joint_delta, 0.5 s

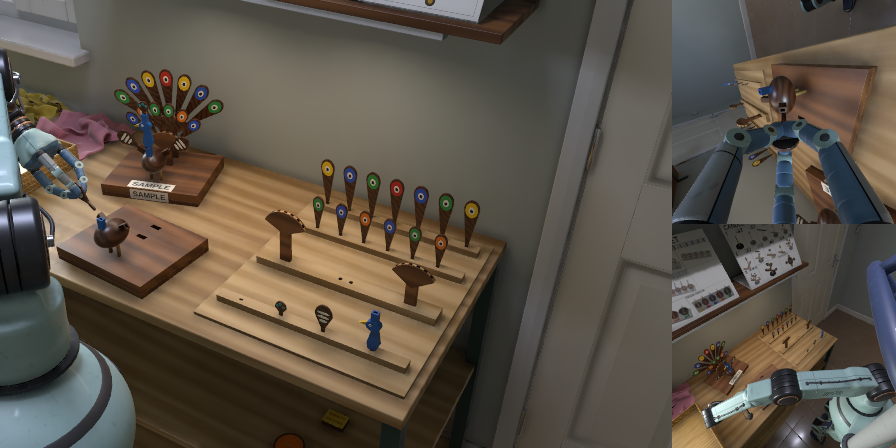R joints -51 70 51 -33 103 7, 406 327 149, -2 -81 -59, 61 46 -65, 0, tips 0 -7 146, 6 1 146, -8 6 147. Torso joints 314. Base. Camera -460 -699 919, 74 37 -56, 47 -88 3

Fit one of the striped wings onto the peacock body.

R499481545497470510526t500521485i472485476m529482475
